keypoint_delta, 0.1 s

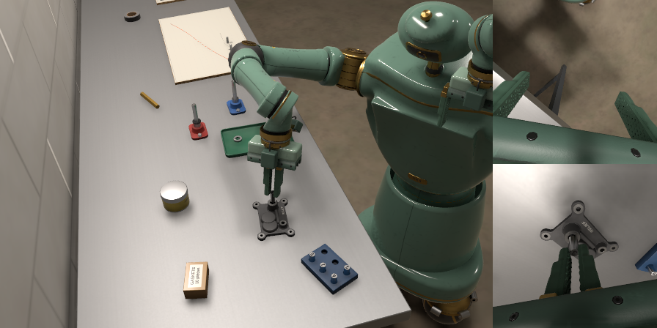R -1 801 816, -10 97 -24, 93 0 -38, 11. L 408 653 809, 0 100 0, 77 0 -64, 110. Camera 868, -5 66 75, 100 8 0

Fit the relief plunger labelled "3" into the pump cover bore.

R499503500509500496490500504
